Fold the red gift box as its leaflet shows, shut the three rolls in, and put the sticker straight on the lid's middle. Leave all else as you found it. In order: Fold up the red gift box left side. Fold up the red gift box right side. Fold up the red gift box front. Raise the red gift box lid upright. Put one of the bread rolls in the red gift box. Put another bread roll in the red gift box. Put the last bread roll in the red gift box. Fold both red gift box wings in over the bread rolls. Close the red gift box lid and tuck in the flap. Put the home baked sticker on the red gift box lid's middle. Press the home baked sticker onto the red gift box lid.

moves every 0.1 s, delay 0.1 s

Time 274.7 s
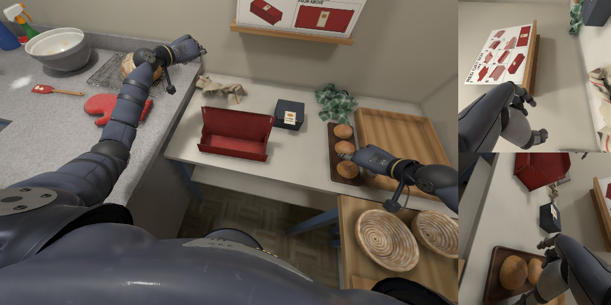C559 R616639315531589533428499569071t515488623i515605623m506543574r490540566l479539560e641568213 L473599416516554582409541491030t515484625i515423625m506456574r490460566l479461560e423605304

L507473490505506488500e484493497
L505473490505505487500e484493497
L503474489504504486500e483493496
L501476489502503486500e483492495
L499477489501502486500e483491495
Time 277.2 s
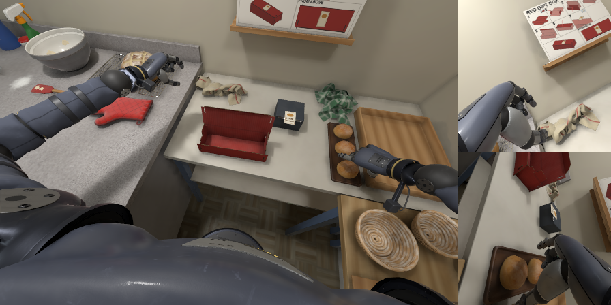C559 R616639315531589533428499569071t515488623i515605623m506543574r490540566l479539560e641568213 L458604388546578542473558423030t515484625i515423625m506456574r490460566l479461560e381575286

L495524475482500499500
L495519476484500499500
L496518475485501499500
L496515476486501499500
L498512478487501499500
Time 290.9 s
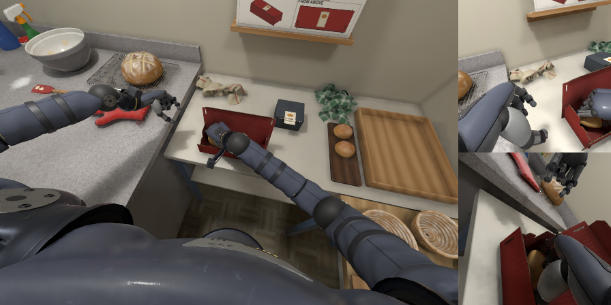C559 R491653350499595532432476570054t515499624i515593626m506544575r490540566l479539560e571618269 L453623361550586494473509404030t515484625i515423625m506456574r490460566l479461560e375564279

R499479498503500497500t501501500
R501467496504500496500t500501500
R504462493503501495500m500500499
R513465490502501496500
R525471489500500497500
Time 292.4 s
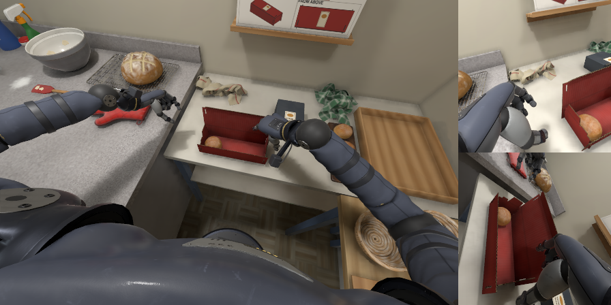C559 R539627336509596526430487571063t515494625i515600625m506544574r490540566l479539560e611606257 L453623361550586494473509404030t515484625i515423625m506456574r490460566l479461560e375564279

R552499494501497496500
R553500497502498495500
R553502501502498495500
R553503503502497496500
R552503505502497496500
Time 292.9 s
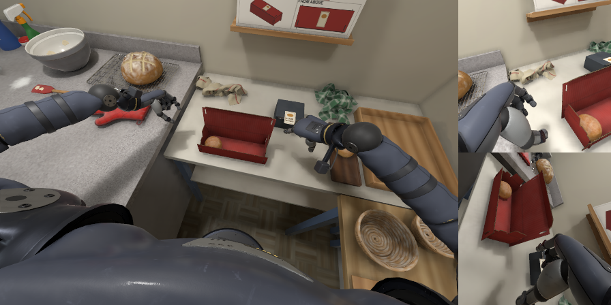C559 R568627334516594530426491567063t515494625i515600625m506544574r490540566l479539560e627594243 L453623361550586494473509404030t515484625i515423625m506456574r490460566l479461560e375564279

R552504506502498495500
R552505506502498495500
R552506505502498495500
R551509504502498495500
R550514503503497495500
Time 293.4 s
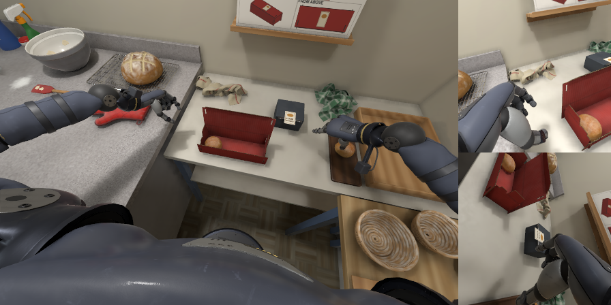C559 R596629337522591534423495563063t515494625i515600625m506544574r490540566l479539560e635584233 L453623361550586494473509404030t515484625i515423625m506456574r490460566l479461560e375564279

R549519502504497494500
R548523501504497494500
R537519500503497495500
R518509500
hold
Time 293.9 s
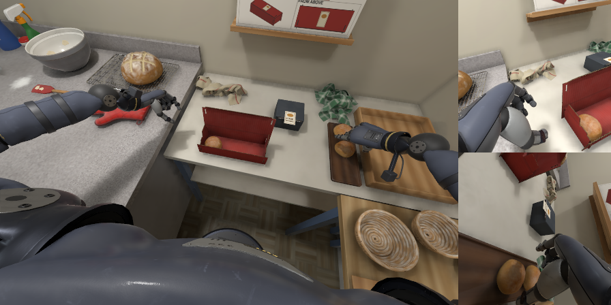C559 R621639338528587541419499559063t515494625i515600625m506544574r490540566l479539560e637582229 L453623361550586494473509404030t515484625i515423625m506456574r490460566l479461560e375564279

R499500500
hold
R500507501
R502518502500501500500
R503525502500502500500
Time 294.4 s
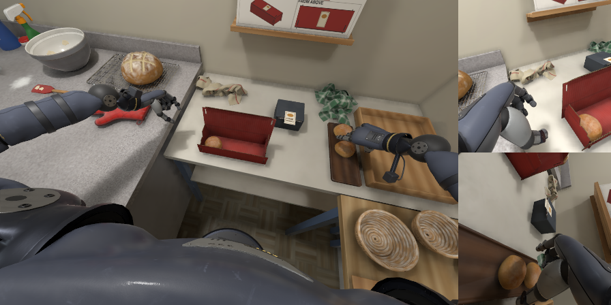C559 R622640338529586541419499559063t515494625i515600625m506544574r490540566l479539560e636582229 L453623361550586494473509404030t515484625i515423625m506456574r490460566l479461560e375564279

R503525502500502500500
R502522503
R501519502500501500500
R502513501
R501506501
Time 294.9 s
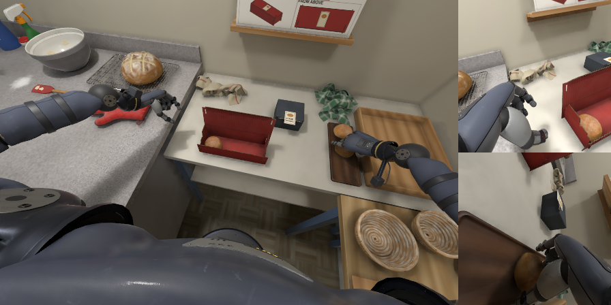C559 R623652339530586540421499561063t515494625i515600625m506544574r490540566l479539560e633588231 L453623361550586494473509404030t515484625i515423625m506456574r490460566l479461560e375564279

hold
hold
Rt500508500i500494500
Rt500511500i500490500
Rt500510500i500490500
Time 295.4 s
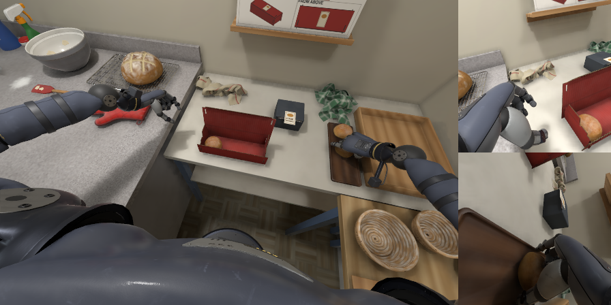C559 R624654340530586540421499561056t515498625i515596626m506544574r490540566l479539560e633589232 L453623361550586494473509404030t515484625i515423625m506456574r490460566l479461560e375564279

Rt500509499i500491499
Rt500503500i500498500m500500499r500500499l500500499
Rt500503500i500497500m500500497r500500497l500500498
Rt500504500i500496500l500500497
Rm500500497r500500497
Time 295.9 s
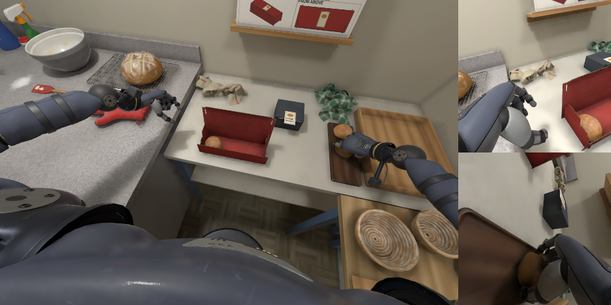C559 R624654340530586540421499561043t515507625i515587626m506544572r490540564l479539558e633589232 L453623361550586494473509404030t515484625i515423625m506456574r490460566l479461560e375564279

Rr500501498l500501498
Rt500504500i500497500m500500498
Ri500497500
R499492498
R497478496m500500501l501499501
R492468495t500501500r500500501
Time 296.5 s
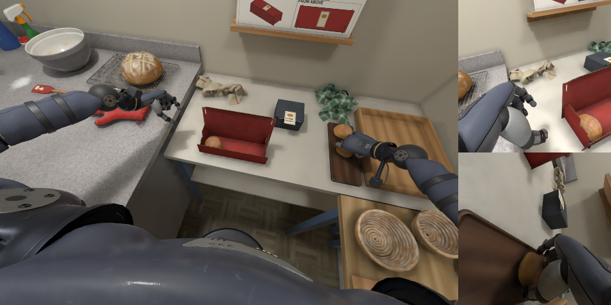C559 R623651339530586540421499561037t515511624i515583625m506544569r490541562l478540556e633589231 L453623361550586494473509404030t515484625i515423625m506456574r490460566l479461560e375564279

R485466494499501501500i500499500m500500502
R477468494498502503500r500500502l500500501
R468470496497502504500
R459473496497502505500m500500501l500500501
R453478495497503506500
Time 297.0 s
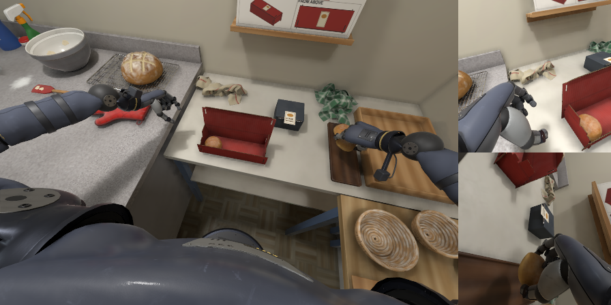C559 R611635336528589537422498563037t515511624i515583625m506544571r491541564l479539558e637582229 L453623361550586494473509404030t515484625i515423625m506456574r490460566l479461560e375564279

R450484494497503506500
R449489494498503505500m500500501
R448493494498502505500l500500501
R447496493497502505500r500500501
R447496493498502505500
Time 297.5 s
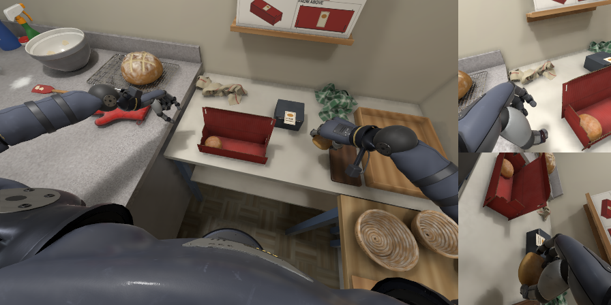C559 R584628333521593532426493567037t515511624i515583625m506544573r490541564l479539558e634587234 L453623361550586494473509404030t515484625i515423625m506456574r490460566l479461560e375564279

R446496494498503505500
R446497496498503505500
R447497499498503505500
R447498502498503505500e472522529
R447498505498503505500
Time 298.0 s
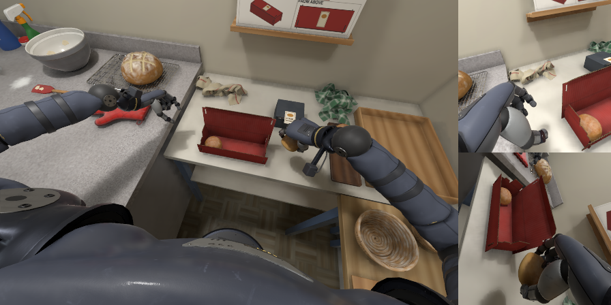C559 R555626331514595527431490571037t515511624i515583625m506544573r491541565l479539559e623600245 L453623361550586494473509404030t515484625i515423625m506456574r490460566l479461560e375564279

R447500508499502505500
R448503510500502504500
R449506512501502501500
R449509515503501499500
R449511517504500497500
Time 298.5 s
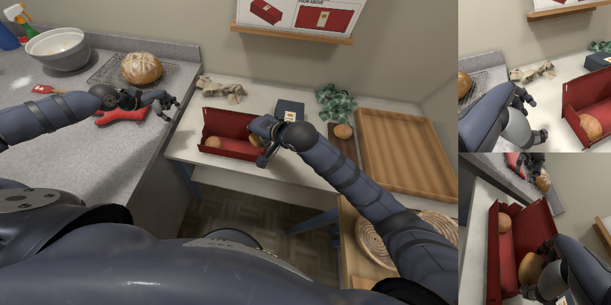C559 R527628336509596526434486574037t515511624i515583625m506544573r491541565l479539559e603610261 L453623361550586494473509404030t515484625i515423625m506456574r490460566l479461560e375564279

R451513517505500496500
R462511513505500497500
R482506506
R497501501
hold
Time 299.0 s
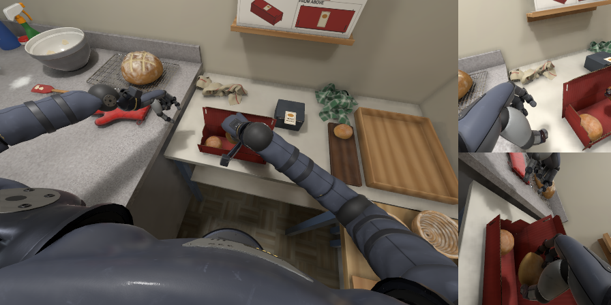C559 R509633343514594532434485573037t515511624i515583625m506544573r491541565l479539559e584614269 L454623361550586494473509404030t515484625i515423625m506456574r490460566l479461560e376564279

hold
R500500500
R500503501
R501517505499500501500
R503532509498500502500
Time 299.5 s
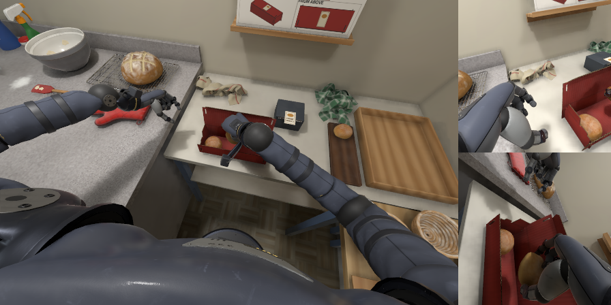C559 R509634343513594532434484573037t515511624i515583625m506544573r491541565l479539559e584614269 L454623361550586494473509404030t515484625i515423625m506456574r490460566l479461560e376564279

R504536508497500504500
R503532505496500505500
R502526502497500505500
R501521500497500504500
R500513500t500498500i500502500m500500501
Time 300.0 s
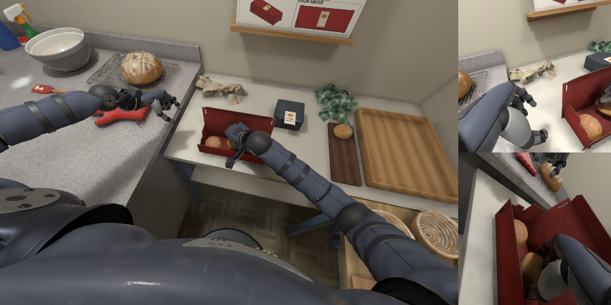C559 R510651346507596526435484574037t515511624i515583625m506544573r491541565l479539559e584617265 L453623361550586494473509404030t515484625i515423625m506456574r490460566l479461560e375564279

R500504500t500493500i500507500
Rt500490500i500509500r500499501l500500501
Ri500507500m500500501
hold
hold
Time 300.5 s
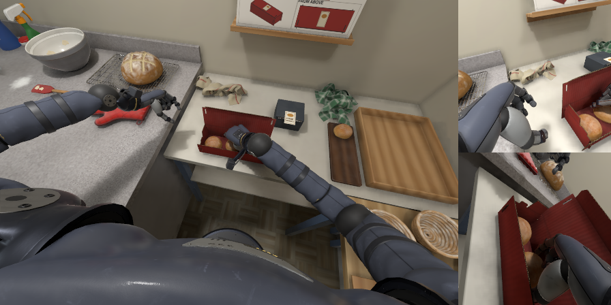C559 R510653346506597525435484574051t515502625i515592625m506544574r491540566l478539560e584618264 L453623361550586494473509404030t515484625i515423625m506456574r490460566l479461560e375564279

hold
R499485498502500498500
R499469496504500496500e504493508
R503461493504500495500
R509461490502500496500
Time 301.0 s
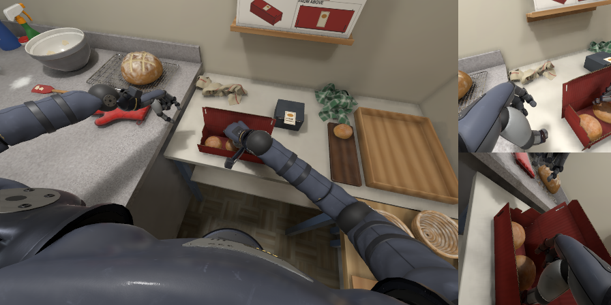C559 R510644345509595529434484574052t515501624i515593625m506544574r491540566l478539560e585617266 L453623361550586494473509404030t515484625i515423625m506456574r490460566l479461560e375564279

R520465486499500499500
R531471483497500501500t499495500i500505500
R542480483496500502500t499493500i500507500
R549486484497499502500t500494500i500506500
R553492485498498499500
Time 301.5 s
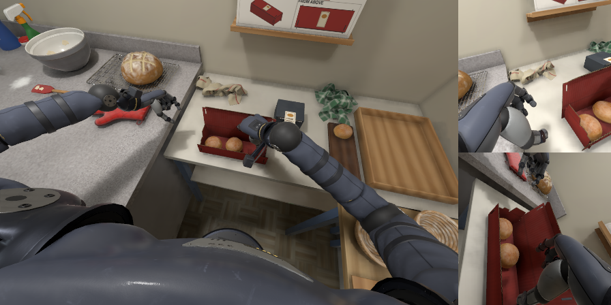C559 R525629337509596527434486574061t514495624i515599625m506544574r491540566l478539560e597612264 L453623361550586494473509404030t515484625i515423625m506456574r490460566l479461560e375564279

R554495487500498497500
R554497490501498495500
R553498492501497495500
R553499497502497495500
R553500504502498495500
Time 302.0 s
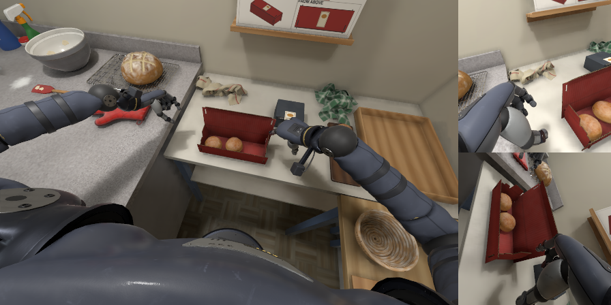C559 R554627331514595528430489571063t515494624i515600625m506544574r491540566l478539560e619602249 L453623361550586494473509404030t515484625i515423625m506456574r490460566l479461560e375564279

R552502511502498495500
R551502517502498495500
R551503519502498495500
R551503520503498495500
R551503520503498496500
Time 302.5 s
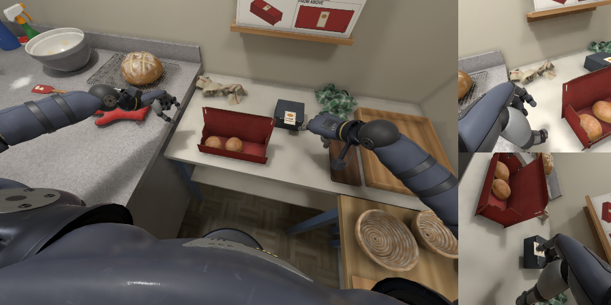C559 R582628339522592533426493567063t515494624i515600625m506544574r491540566l478539560e630591240 L453623361550586494473509404030t515484625i515423625m506456574r490460566l479461560e375564279

R551503521503498496500
R550506521503498495500
R548510522503498494500
R546514523503498494500
R545517524504497494500
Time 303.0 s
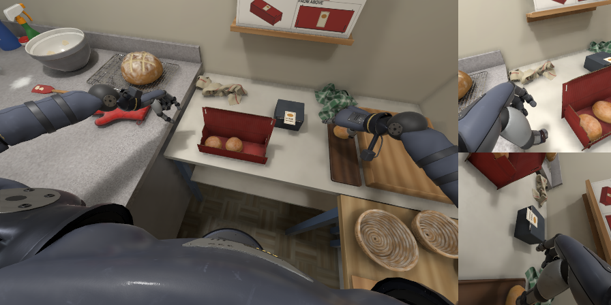C559 R609631350528588539423496564063t515494624i515600625m506544574r491540566l478539560e633586241 L453623361550586494473509404030t515484625i515423625m506456574r490460566l479461560e375564279

R544520524504497494500
R541519522504498494500
R526512514503499496500
hold
hold
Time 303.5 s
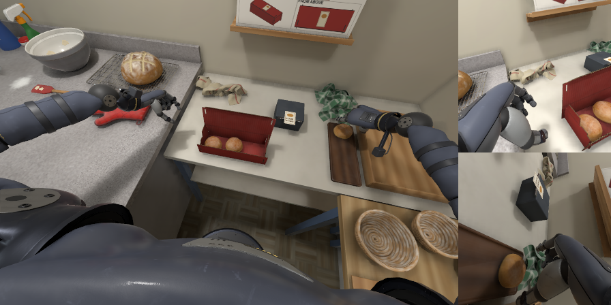C559 R628639361533583545421499561063t515494624i515600625m506544574r491540566l478539560e629589248 L453623361550586494473509404030t515484625i515423625m506456574r490460566l479461560e375564279

R499499499500500499500
hold
R500502500
R501512502
R502522503
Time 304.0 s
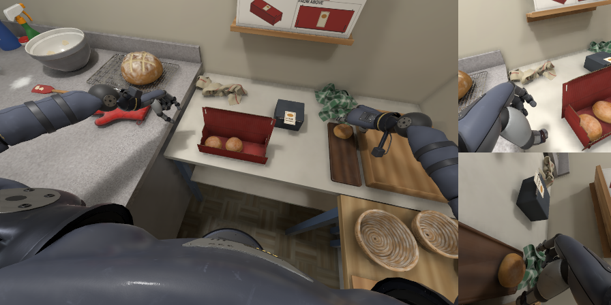C559 R628640361534583545421500561063t515494624i515600625m506544574r491540566l478539560e629589248 L453623361550586494473509404030t515484625i515423625m506456574r490460566l479461560e375564279

R502526504
R502524504
R502521503
R502516502
R501509501
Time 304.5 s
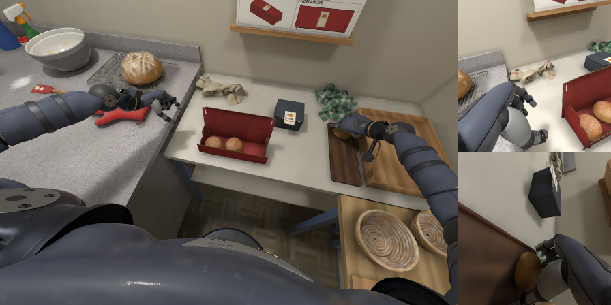C559 R629652363534583545421499561063t515494624i515600625m506544574r491540566l478539560e624594252 L453623361550586494473509404030t515484625i515423625m506456574r490460566l479461560e375564279

hold
hold
Rt500504500i500498500
R500500500t500512500i500490500
Ri500490500
Rt500510500i500490500
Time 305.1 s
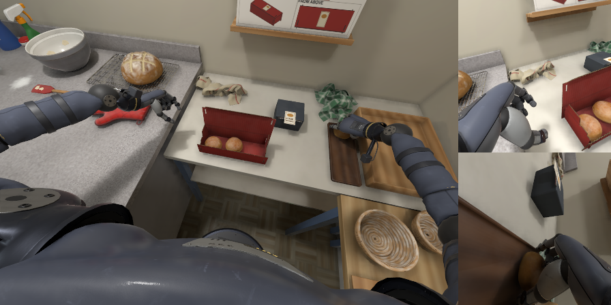C559 R629654363534583545421500561056t515499625i515596626m506544574r491540566l478539560e623595253 L453623361550586494473509404030t515484625i515423625m506456574r490460566l479461560e375564279

Rt500501500i500499500
Rt500503500i500497500m500500498r499501498l500500498
Rm500500497r500500497
Rt500503500m500500497r500500497l501500497
Rt500503500i500498500m500500497r500501498
Rr500501498
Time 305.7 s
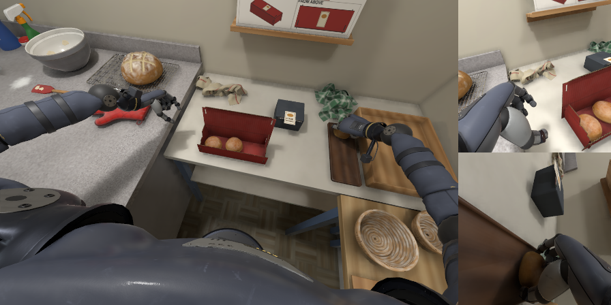C559 R629654363534583545421500561043t515507625i515587626m506544571r490540563l479539557e623595253 L453623361550586494473509404030t515484625i515423625m506456574r490460566l479461560e375564279

Rt500503500i500498500
R499498500i500498500l500501499 Lt500494500i500504500
R498486497t500503500i500498500m500500499 L502501500t500486500i500512500
R496472494i500497500 L504502499
R491467491499500501500e516483487 L505503498t500488500i500512500
R484469488498500502500t500503500 L504503498500501500500t500490500i501512500
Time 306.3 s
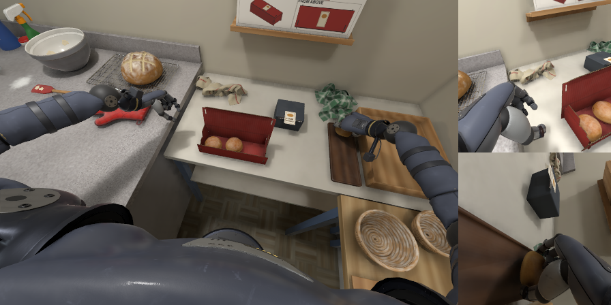C559 R628648362534583545421500561040t515510625i515585626m506544569r490541562l479540556e626593250 L454623361550586494473509404014t515473625i515432625m506456574r490460566l479461560e376564279

R476472485498501503500i500497500 L504503499t501492498i501508498m500500499r500500499l500500499
R468475481497502504500 L504503500t500498500i500503500m500500501r499500500l501500500
R462478478497502505500 L505503499t500494498i501506498m500500499l501500500
R459480478497503506500t500502500m500500501 L505502499t501484494i503516494m500500497r500499498l500500498
R456484478496503506500r500500501l500499501 L504502498t500498500i500501500m500500499r501500500l500500501
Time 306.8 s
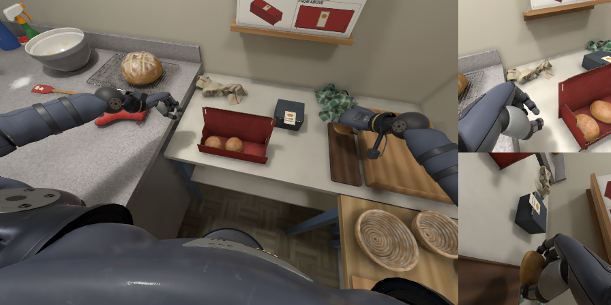C559 R614634353530586541422498563037t515511625i515583626m506544569r490541562l479540556e632586242 L457625360550586493472509404000t516463624i516443625m506456574r490460566l479461559e376566280

R455488479496502506500t500501500i500499500m500500502 L504503499t501493497i501506497m500500499r500500499l500500499
R453493480497502505500r500500502 L505504499500501500500t499504502i498496502m500500502r500500501l500500501
R452496481498502505500l500500501 L505503499t500499500i499500500m500500501
R451497481497502505500m500500501 L504503499t500501500i499499500m500500499r500500498l500500499
R452496481497502505500r500500501l500500501 L504503499t500502501i500498501m500500501r500500501l500500501
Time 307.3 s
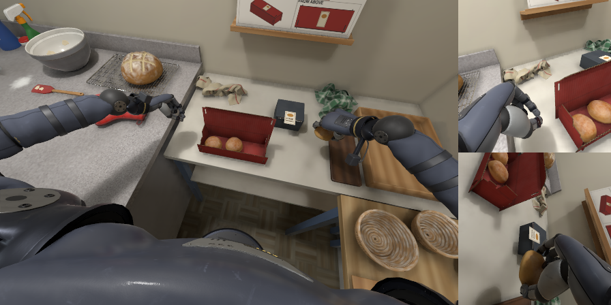C559 R589628342524591535426494567037t515511625i515583626m506544571r490541563l479539557e632587239 L459627360550586493471509405000t515460624i516445625m506456573r490460565l478461559e377568281

R452497480498502504500i501500500m500500501 L505503499
R451497481498502504500m500500501 L505502499
R451497486497502505500l501500501 L505502499500501500500t500501500
R450498491497502506500i500499500 L505503499
R450499498497502506500r500500501 L504503500
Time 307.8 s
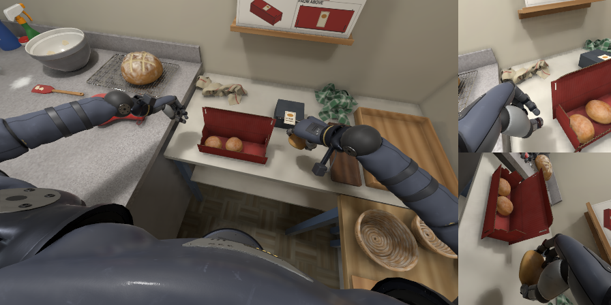C559 R563627332517594530429491570037t515511625i516584626m506544572r490541564l479539558e626596244 L462628359550586493471509405000t515462625i516443626m506456574r490460566l478461560e378570282

R450499504497503506500m500500501 L504503499
R451500509498503504500 L504503499
R454503511500502502500 L505503499
R461507514502502497500 L505502499500501500500
R469509516503502493500 L505502499
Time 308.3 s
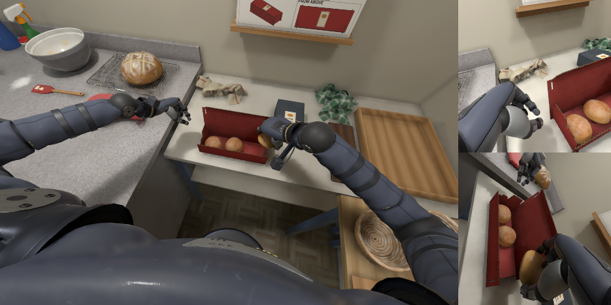C559 R536627334510596526434488574037t515511625i516584626m506544573r490541565l479539559e609607258 L464630359550586493471509405000t515463624i516443626m506456574r490460566l478461560e379571283

R482506511503501494500
R493503504
hold
hold
hold
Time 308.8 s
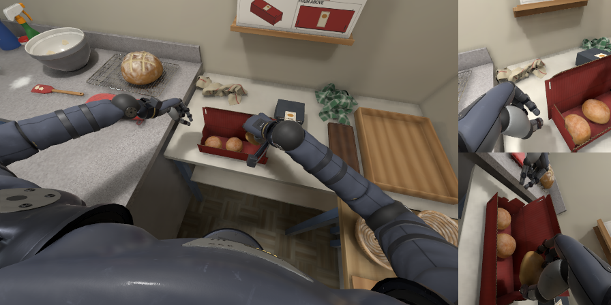C559 R528630339518594528434490574037t515511625i516584626m506544573r490541565l479539559e599610265 L465630358550586492470509405000t515463624i516443626m506456574r490460566l478461560e380572283

L500500500
R501510502500500501500
R502529506499500502500
R503541508497500503500
R503541506496500505500e500506491
